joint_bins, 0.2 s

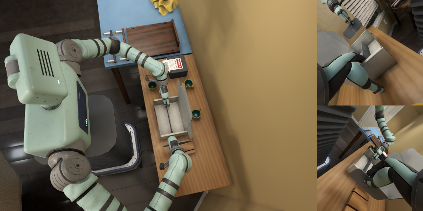R joints 51 65 -55 106 119 -61 -35, 433 -167 145, 5 6 -100, 2 100 6, 0, tips 13 33 104, 18 43 105, 4 44 105. L joints 37 40 -44 90 99 -66 -31, 454 113 39, 1 -8 -100, -15 98 -8, 70, tips 13 2 105, 18 -81 106, 3 -81 105. Torso joints 273. Base. Camera 340 -316 1127, 7 34 -94, 98 -19 0

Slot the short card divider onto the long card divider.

143 112 115 139 99 131 163 0 128 128 128 128 128 128 128 128 128 128 128 128 127 128 128 128 222 128 128 128 128 128 128 128 128 128 128 128 128 128
